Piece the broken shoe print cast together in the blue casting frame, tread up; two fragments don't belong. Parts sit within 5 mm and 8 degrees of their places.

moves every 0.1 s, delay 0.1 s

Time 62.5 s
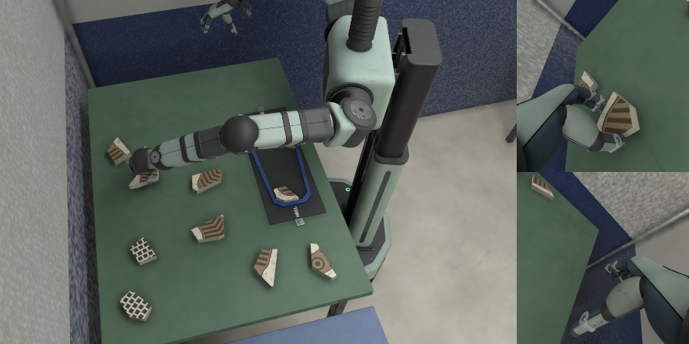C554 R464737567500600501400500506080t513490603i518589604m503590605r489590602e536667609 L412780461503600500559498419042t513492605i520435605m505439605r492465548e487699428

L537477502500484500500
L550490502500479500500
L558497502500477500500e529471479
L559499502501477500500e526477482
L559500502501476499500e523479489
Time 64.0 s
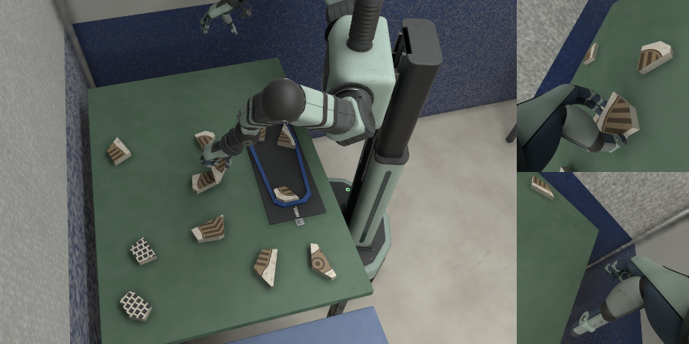C554 R464737567500600501400500506080t513490603i518589604m503590605r489590602e536667609 L466773462502600500599498486042t513492605i520435605m505439605r492464548e508667422

B495495500
B485486500
B473476500
B464467500
B459463500
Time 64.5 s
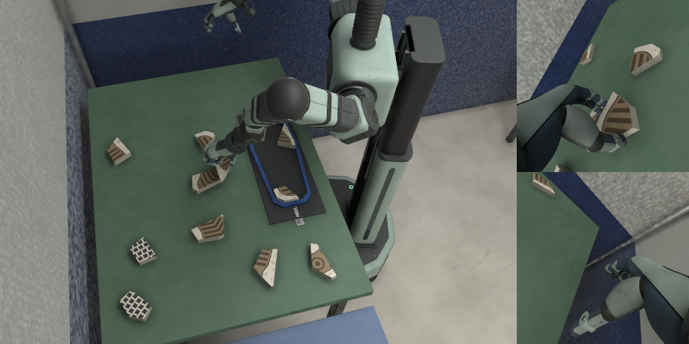C554 R469737571501600501400501506080t513490603i518589604m503590605r489590602e543667614 L471774466502600501599498486042t513492605i520435605m505439605r492464548e515667427

B457461500
B459464500
B466469500
B475478500
B487488500
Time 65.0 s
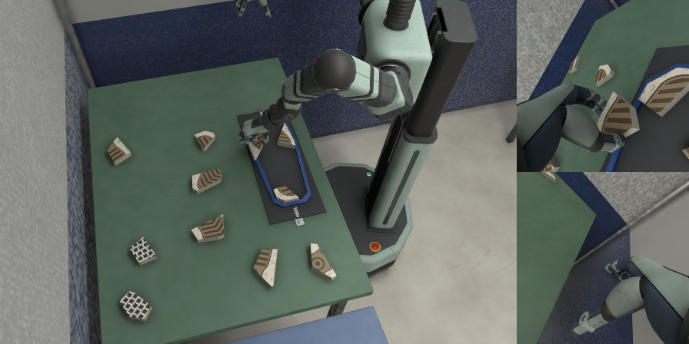C554 R493737590500600500400500506080t513490603i518589604m503590605r489590602e564667631 L495773485502600500599499486042t513492605i520435605m505439605r492464548e537667445

hold
Lt500479497m500510497r500499499
hold
hold
hold
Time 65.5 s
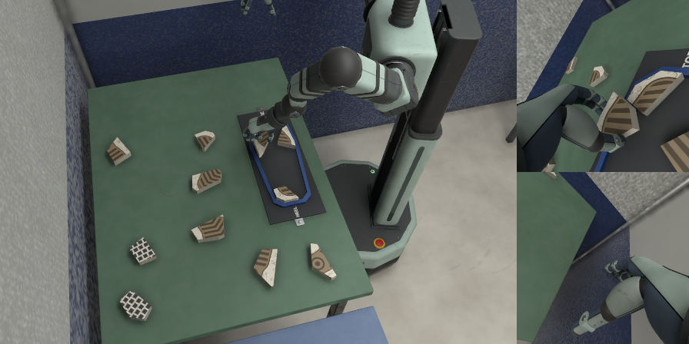C554 R495737592501600501400501506080t513490603i518589604m503590605r489590602e567667634 L497774487502600501599498486042t512492605i520435605m505439605r492464547e540667448

hold
hold
hold
hold
hold
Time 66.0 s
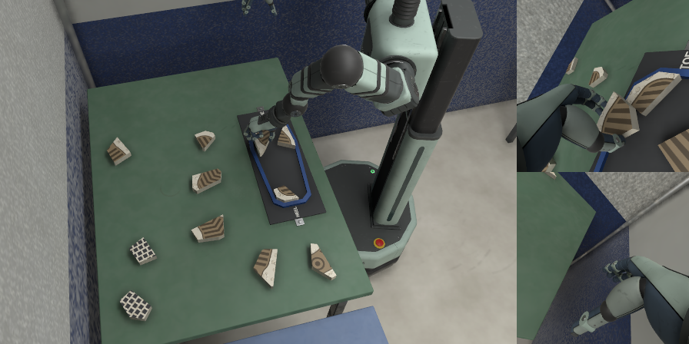C554 R496737592500600500400500506080t513490603i518589604m503590605r489590602e568667634 L498773487502600500599498486042t512492604i520435605m505439605r492463547e540667448

L504504497500499500500
L506510495500497500500
L504512496
L501510498
L501508500499500500500
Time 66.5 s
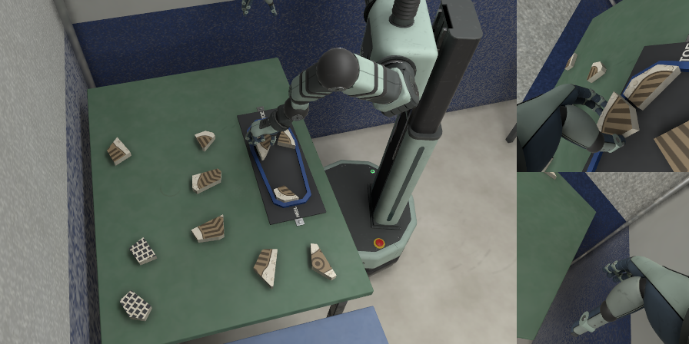C554 R496737592500600501400500506080t513490603i518589604m503590605r489590602e568667634 L499777486502600500599498488042t512492604i520435605m505439605r492463547e538669448

L501508500
L501508500t502479497m500510497
L501508500
L499506501
L498504501
